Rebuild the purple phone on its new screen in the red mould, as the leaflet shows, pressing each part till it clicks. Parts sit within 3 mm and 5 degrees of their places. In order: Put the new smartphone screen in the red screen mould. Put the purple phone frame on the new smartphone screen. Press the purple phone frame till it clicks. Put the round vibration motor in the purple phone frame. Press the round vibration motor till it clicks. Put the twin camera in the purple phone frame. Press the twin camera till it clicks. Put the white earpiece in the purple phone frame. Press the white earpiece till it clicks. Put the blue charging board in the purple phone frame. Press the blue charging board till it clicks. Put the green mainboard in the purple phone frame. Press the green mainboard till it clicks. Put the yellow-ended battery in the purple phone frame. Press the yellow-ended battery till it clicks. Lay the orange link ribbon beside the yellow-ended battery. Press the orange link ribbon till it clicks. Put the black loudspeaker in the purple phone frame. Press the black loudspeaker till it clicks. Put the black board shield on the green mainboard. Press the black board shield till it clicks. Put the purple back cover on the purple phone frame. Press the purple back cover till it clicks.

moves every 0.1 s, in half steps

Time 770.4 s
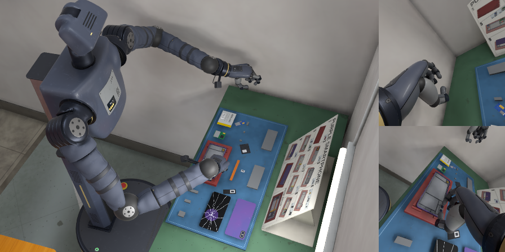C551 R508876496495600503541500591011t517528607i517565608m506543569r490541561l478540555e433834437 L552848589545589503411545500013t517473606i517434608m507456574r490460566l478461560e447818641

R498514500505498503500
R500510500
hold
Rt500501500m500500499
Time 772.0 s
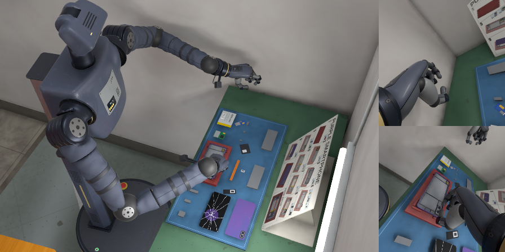C551 R507874497498600501540500591002t517535606i518561608m506543574r490540566l479539560e432834437 L552848589545589503411545500013t517473606i517434608m507456574r490460566l478461560e447818641

Rt500498500
R500500500t500499500
Rt500502500
Rt500501499i500497499m500500499r500500499l500500499
Rt500502500i500499500m500501500r499500500l500499500
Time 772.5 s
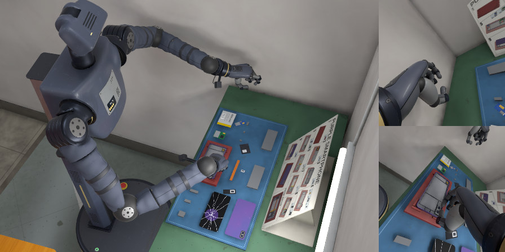C551 R508874497499600500540500592001t518534606i519558608m506543574r490540566l479539559e432834436 L552848589545589503411545500013t517473606i517434608m507456574r490460566l478461560e447818641

Rt500501499i500498499r500500499l500500499
Rt500501500i500501500m500500501r500500501l500500501
Rl501500500
R500502500l500500501
R500512500
R500524500500500498500
